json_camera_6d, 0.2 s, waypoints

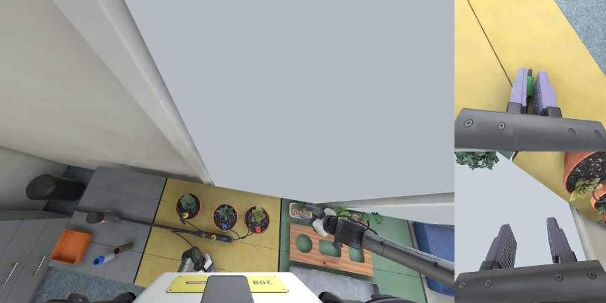R 357 274 667, -27 3 96, -76 60 -23, 44. L -80 655 816, 57 75 34, -71 66 -26, 13. Base. Head 0 69. Camera 1023, 0 -36 -93
{"right": {"position": [0.357, 0.274, 0.667], "rotation": [0.586, 0.799, 0.138, -0.764, 0.601, -0.234], "gripper": 0.044}, "left": {"position": [-0.080, 0.655, 0.816], "rotation": [0.417, 0.097, -0.904, -0.710, 0.656, -0.257], "gripper": 0.013}, "base": [0.000, 0.000, 0.000], "head": [-0.001, 1.199]}

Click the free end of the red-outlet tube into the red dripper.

{"right": {"position": [0.357, 0.274, 0.667], "rotation": [0.586, 0.799, 0.138, -0.764, 0.601, -0.234], "gripper": 0.044}, "left": {"position": [-0.079, 0.653, 0.810], "rotation": [0.411, 0.138, -0.901, -0.725, 0.649, -0.231], "gripper": 0.000}, "base": [0.000, 0.000, 0.000], "head": [-0.001, 1.198]}
